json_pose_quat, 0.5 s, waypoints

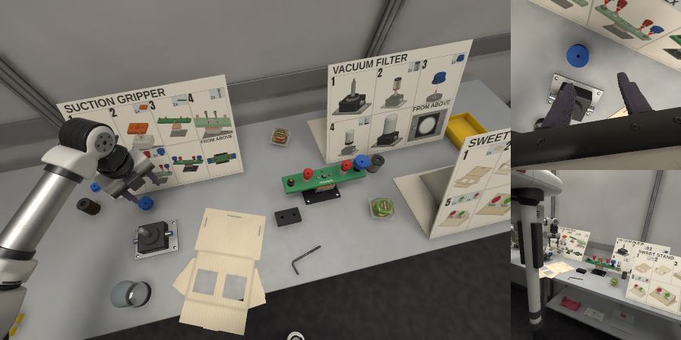R 666 197 111, -1 0 -100, 60 -80 0, 58. Base. Camera 354 -57 655, 49 -7 -87, -21 -98 -4
{"arm": {"position": [0.666, 0.197, 0.111], "rotation": [0.001, -0.949, -0.315, 0.004], "gripper": 0.058}, "base": [0.000, 0.000, 0.000]}

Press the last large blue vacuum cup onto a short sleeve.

{"arm": {"position": [0.671, 0.233, 0.073], "rotation": [0.003, -0.965, -0.261, 0.003]}}
